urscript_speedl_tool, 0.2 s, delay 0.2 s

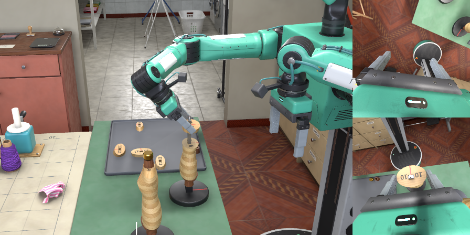R 37 613 1214, 64 77 7, 11 0 -99, 79. L 257 487 879, 0 100 0, -26 0 97, 110. Base. Camera 1714, 0 44 90, 100 1 0

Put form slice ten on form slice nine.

speedl(in_tool([-0.045, -0.002, 0.056, 0.00, 0.00, 0.00]), a=5) # right
rq_move(112) # right
speedl(in_tool([0.000, 0.000, 0.000, 0.00, 0.00, 0.00]), a=5) # left
rq_move(0) # left
set_base([0.000, 0.000, 0.00])
